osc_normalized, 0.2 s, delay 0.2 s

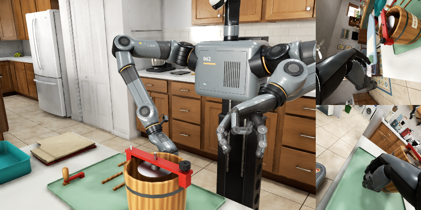R 437 -47 90, 1 0 -100, 21 98 0, 22, tips 17 27 123, 25 64 124, 6 67 124, -13 42 57. L 587 296 314, 57 26 -78, -54 83 -12, 57, tips 17 -9 124, 27 -82 125, 6 -83 125, -13 -40 67. Camera 1134 516 576, -73 -63 -26, -65 76 -3

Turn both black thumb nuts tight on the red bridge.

[0.108, -0.013, 0.336, 0.003, -0.002, 0.332, 0.84, 0.000, 0.000, 0.000, 0.000, 0.000, 0.000, 0.000, 0.000, 0.000, 0.000, 0.000, 0.000, 0.018, -0.173, -0.022, -0.199, 0.068, 0.445, -0.02, 0.000, 0.001, 0.001, 0.000, 0.000, 0.000, 0.000, 0.012, 0.000, 0.000, 0.000, 0.006]
